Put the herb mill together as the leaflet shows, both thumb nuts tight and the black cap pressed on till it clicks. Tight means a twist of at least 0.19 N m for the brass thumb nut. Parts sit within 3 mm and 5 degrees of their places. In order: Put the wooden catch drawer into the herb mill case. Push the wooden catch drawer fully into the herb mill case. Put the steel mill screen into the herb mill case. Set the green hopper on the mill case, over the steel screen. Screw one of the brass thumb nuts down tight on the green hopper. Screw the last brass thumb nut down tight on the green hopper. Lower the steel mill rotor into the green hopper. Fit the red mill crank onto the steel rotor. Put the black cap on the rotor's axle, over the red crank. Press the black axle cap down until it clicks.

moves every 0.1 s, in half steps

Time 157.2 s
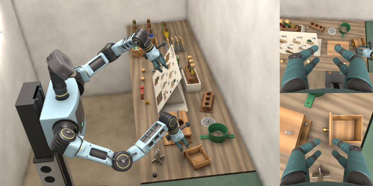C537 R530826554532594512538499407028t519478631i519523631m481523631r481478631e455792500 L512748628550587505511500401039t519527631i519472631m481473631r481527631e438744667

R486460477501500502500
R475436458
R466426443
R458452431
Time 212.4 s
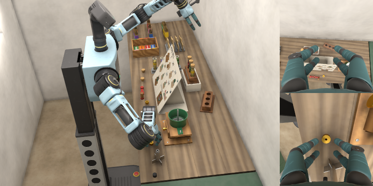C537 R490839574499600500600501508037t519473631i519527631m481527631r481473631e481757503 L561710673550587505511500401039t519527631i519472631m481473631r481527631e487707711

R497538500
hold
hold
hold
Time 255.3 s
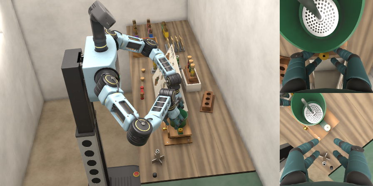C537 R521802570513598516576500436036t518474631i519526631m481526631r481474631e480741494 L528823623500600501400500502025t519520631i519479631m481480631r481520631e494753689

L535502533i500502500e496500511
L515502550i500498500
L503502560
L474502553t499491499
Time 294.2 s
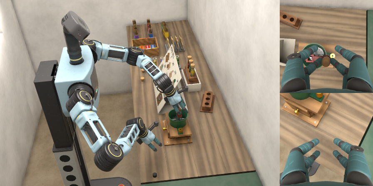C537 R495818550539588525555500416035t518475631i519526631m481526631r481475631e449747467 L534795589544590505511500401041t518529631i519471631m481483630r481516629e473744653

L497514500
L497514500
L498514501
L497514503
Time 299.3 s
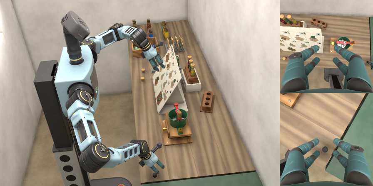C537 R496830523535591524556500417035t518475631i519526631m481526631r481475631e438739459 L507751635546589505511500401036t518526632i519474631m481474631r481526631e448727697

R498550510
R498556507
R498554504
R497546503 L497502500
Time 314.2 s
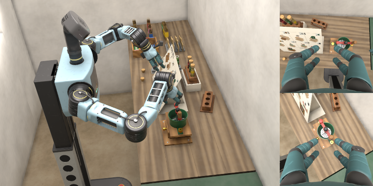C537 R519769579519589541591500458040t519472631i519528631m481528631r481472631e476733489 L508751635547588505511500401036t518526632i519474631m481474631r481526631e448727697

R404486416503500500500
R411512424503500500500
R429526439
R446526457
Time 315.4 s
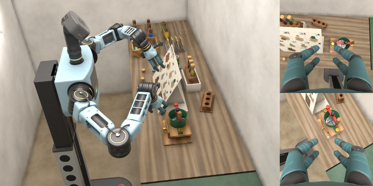C537 R501770564520589542591500458040t519472631i519528631m481528631r481472631e461732471 L508751635547588505511500401036t518526632i519474631m481474631r481526631e448727697

hold
hold
hold
hold
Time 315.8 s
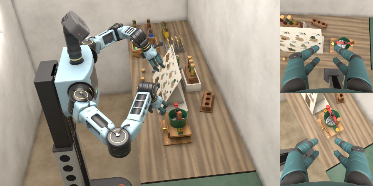C537 R501770564519589542591500458040t519472631i519528631m481528631r481472631e461732471 L508751635547588505511500401036t518526632i519474631m481474631r481526631e448727697

done
